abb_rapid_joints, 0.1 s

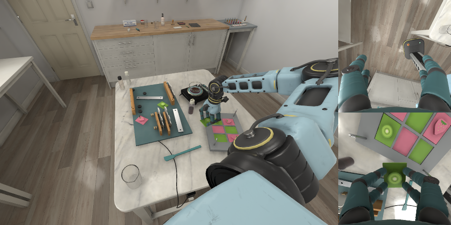R joints 39 104 -68 103 -84 60 16, 319 -536 110, 0 0 -100, -96 28 0, 32, tips 19 -24 131, 19 24 131, -19 24 131, -19 -24 131. L joints 169 69 -135 103 121 -115 109, 358 370 475, 0 0 -100, -19 -98 0, 112, tips 19 66 131, 19 -66 131, -19 -66 131, -19 66 131. Torso joints 812. Base. Head -43 46. Camera 111 -56 654, 51 -48 -71, -68 -73 0
T_ROB_R: MoveAbsJ [38.6,104.4,-67.9,103.4,-84.4,59.7,16.4], vmax, fine, tool0;
T_ROB_R: g_MoveTo 32.0;
T_ROB_R: Set_thumb [18.5,-23.8,131.1];
T_ROB_R: Set_index [18.6,24.5,131.2];
T_ROB_R: Set_middle [-18.6,24.4,131.2];
T_ROB_R: Set_ring [-18.6,-23.8,131.4];
T_ROB_L: MoveAbsJ [169.4,68.8,-134.8,102.6,120.5,-115.3,109.2], vmax, fine, tool0;
T_ROB_L: g_MoveTo 111.7;
T_ROB_L: Set_thumb [18.6,66.1,131.0];
T_ROB_L: Set_index [18.6,-66.1,131.0];
T_ROB_L: Set_middle [-18.6,-66.1,131.1];
T_ROB_L: Set_ring [-18.6,66.1,131.0];
Set_torso [812.3];
Set_base [0.0,0.0,0.0];
Set_head [-43.0,45.5];

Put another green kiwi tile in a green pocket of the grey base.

T_ROB_R: MoveAbsJ [40.8,110.0,-75.4,99.6,-78.4,55.8,16.6], vmax, fine, tool0;
T_ROB_R: g_MoveTo 17.3;
T_ROB_R: Set_thumb [18.5,-9.9,127.1];
T_ROB_R: Set_index [18.6,4.0,124.2];
T_ROB_R: Set_middle [-18.6,4.0,124.2];
T_ROB_R: Set_ring [-18.6,-3.4,124.5];
T_ROB_L: MoveAbsJ [169.3,68.7,-134.8,102.5,120.5,-115.3,109.1], vmax, fine, tool0;
Set_base [0.1,-0.1,0.0];
